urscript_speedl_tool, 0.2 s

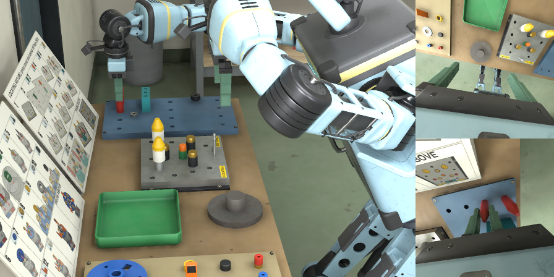R -254 801 1798, -1 100 1, -9 -1 100, 20. L 28 574 1320, 0 100 0, -9 0 100, 110. Base. Camera 855, 0 46 89, 100 0 0

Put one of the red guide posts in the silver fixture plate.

speedl(in_tool([0.001, -0.001, -0.045, 0.00, 0.00, 0.00]), a=5) # right
rq_move(255) # right
speedl(in_tool([0.000, 0.000, 0.000, 0.00, 0.00, 0.00]), a=5) # left
rq_move(0) # left
set_base([0.000, 0.000, 0.00])
